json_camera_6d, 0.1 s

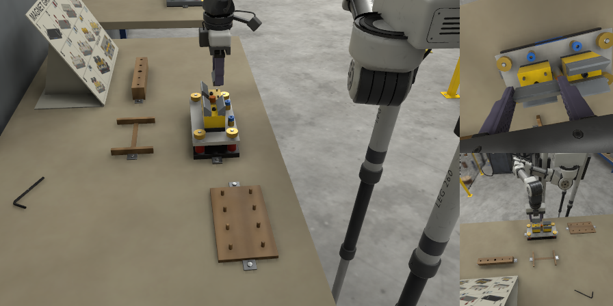R -29 -194 1057, -2 81 58, 11 58 -81, 56. Base. Camera 608, 2 -81 -58
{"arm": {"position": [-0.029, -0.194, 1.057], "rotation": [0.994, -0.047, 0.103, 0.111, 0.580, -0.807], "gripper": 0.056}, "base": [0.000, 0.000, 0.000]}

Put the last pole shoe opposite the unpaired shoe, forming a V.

{"arm": {"position": [-0.027, -0.194, 1.061], "rotation": [0.993, -0.049, 0.104, 0.113, 0.581, -0.806], "gripper": 0.046}, "base": [0.000, 0.000, 0.000]}
